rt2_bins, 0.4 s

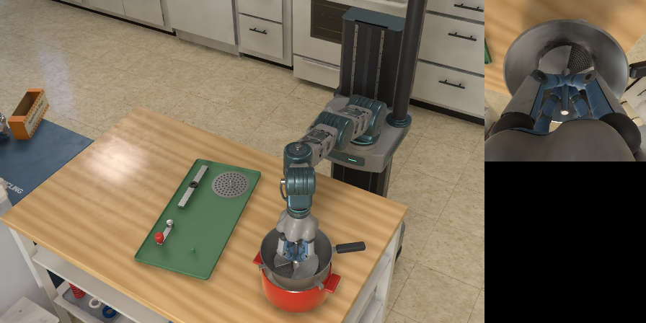R 701 163 145, 5 -1 -100, 36 93 1, 6, tips 0 -11 156, 11 0 157, 0 14 157, -14 0 157. Base. Camera 1553 634 1359, -60 -44 -67, -54 84 -6

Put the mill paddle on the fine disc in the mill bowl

0 128 129 121 128 128 128 255 128 124 131 136 128 133 128 135 132 122 128 132 128 128 128
